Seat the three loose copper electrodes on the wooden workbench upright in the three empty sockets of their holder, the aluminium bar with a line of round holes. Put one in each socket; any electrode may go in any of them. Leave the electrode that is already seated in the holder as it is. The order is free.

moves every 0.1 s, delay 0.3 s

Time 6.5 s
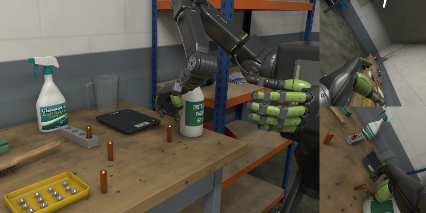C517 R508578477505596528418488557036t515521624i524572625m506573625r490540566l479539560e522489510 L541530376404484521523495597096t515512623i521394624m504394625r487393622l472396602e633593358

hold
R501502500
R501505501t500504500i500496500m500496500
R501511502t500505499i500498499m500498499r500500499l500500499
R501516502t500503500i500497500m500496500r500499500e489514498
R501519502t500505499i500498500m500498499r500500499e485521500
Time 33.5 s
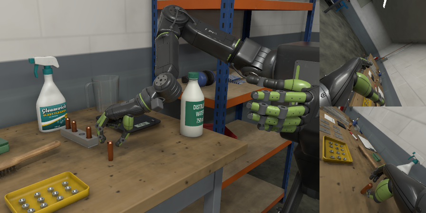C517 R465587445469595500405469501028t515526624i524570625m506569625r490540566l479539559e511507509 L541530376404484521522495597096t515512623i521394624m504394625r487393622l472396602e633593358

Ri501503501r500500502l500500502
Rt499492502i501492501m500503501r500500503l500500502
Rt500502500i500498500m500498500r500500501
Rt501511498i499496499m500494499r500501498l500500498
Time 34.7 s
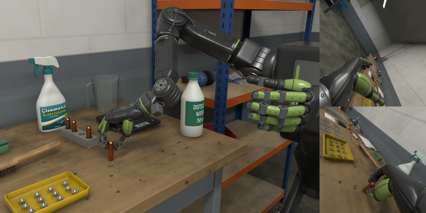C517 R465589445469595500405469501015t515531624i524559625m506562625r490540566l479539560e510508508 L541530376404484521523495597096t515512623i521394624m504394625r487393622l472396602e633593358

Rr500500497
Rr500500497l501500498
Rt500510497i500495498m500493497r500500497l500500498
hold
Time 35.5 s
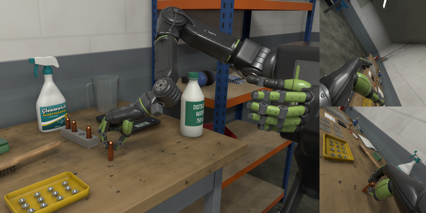C517 R465589445469595500405469501009t515534624i524557625m506559625r490540559l479540554e510508508 L541530376404484521523495597096t515512623i521394624m504394625r487393622l472396602e633593358

R496466505500498499500t500511496i499497499r499501499
R490458512500494499500t500513496i499496499m500492497l500501499e514496535
R482459522500492498500t501515495i499495498m500491496r499501499e516505546
R473468532500491497500i499494498r500502499e515516547
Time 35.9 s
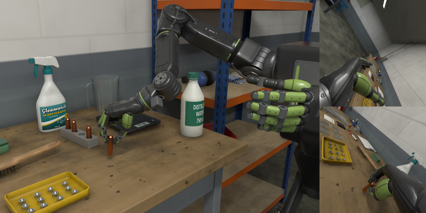C517 R464583446469595500405469501010t515534624i524557624m506559625r490541557l479540552e512505510 L541530376404484521523495597096t515512623i521394624m504394625r487393622l472396602e633593358

R467481538500491497500
R465493540501490498500i499495499
R465503539501490498500
R466512538501491498500
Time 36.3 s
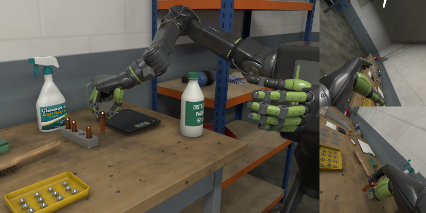C517 R457568454472596497405472491009t516534623i524557624m506559625r490542556l478541551e519507528 L541530376404484522523495597096t515512623i521394624m504394625r487393622l472396602e633593358

R474519531500493499500
R484525521500496500500
R493523510501498501500
R498515504
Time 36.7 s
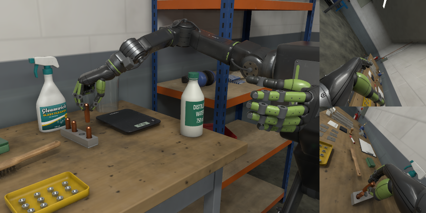C517 R441569471477597494406476478009t516534624i524557625m506559625r490543556l478541551e522519541 L541530376404484521523495597096t515512623i521394624m504394625r487393622l472396602e633593358

R501506500500500500500
R502501500
hold
R502498500
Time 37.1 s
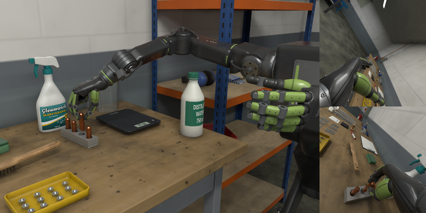C517 R436579477477597493407476473009t516534624i524557625m506559625r490543556l478541551e522526543 L541530376404484521523495597096t515512623i521394624m504394625r487393622l472396602e633593358

hold
hold
hold
hold
R501499501500500501500
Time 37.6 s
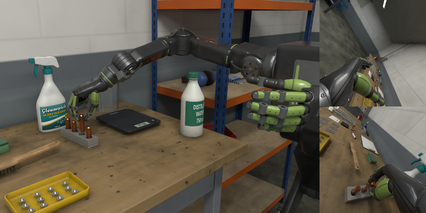C517 R436579477477597493406476474009t516534624i524557625m506559625r490543556l478541551e522526543 L541530376404484521523495597096t515512623i521394624m504394625r487393622l472396602e633593358

R500501501
R500505501501500501500
R500506501
R501507501
R501507500500500501500
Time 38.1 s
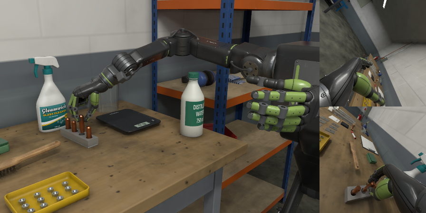C517 R436580477477597493407476474009t516534624i524557625m506559625r490543556l478541551e522527543 L541530376404484521523495597096t515512623i521394624m504394625r487393622l472396602e633593358

R502508500
R502507500
R502506500
R501503500
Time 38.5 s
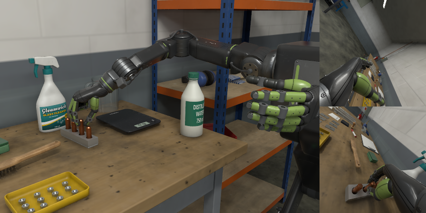C517 R435584478476597494407475473009t516534624i524557625m506559625r490543556l478541551e521528542 L541530376404484521522495597096t515512623i521394624m504394625r487393622l472396602e633593358

R501501500
hold
hold
Rt500511497i499497499m499493497
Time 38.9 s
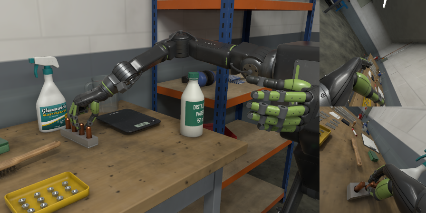C517 R435587478476597494407475473009t516534624i524557625m506559625r490543556l478541551e521528542 L541530376404484521523495597096t515512623i521394624m504394625r487393622l472396602e633593358

Rt500504499i500499500m500497499
Rt500499500i500501500m500501500
Rt500497500i500503500m501503500
Rt500495500i500505500m500505500
Rt500494500i500509500m500506500r500498503l500499504
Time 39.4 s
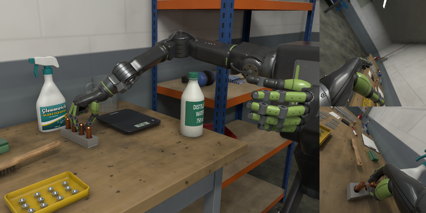C517 R435587478476597494407475473010t515534624i524557625m506559625r490543556l478541551e521528542 L541530376404484521523495597096t515512623i521394624m504394625r487393622l472396602e633593358

Rt500497500i500506500r500499503l500499503
Rm500502500r500498506l501498506
R502498500r500499503l500500503
R502493500l500500503
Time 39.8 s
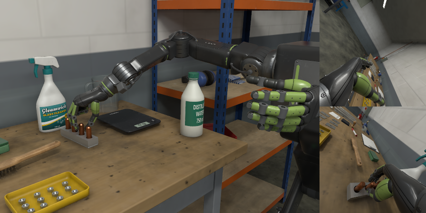C517 R435587478475597494407475473020t515529624i524562625m506564625r490543556l478541551e521528542 L541530376404484521522495597096t515512623i521394624m504394625r487393622l472396602e633593358

R502487500t500494500i500507500m500506500r500500502l500500502
R501478500e503498503
R503470499r500500502
R511462494499500501500r500500502l501500501
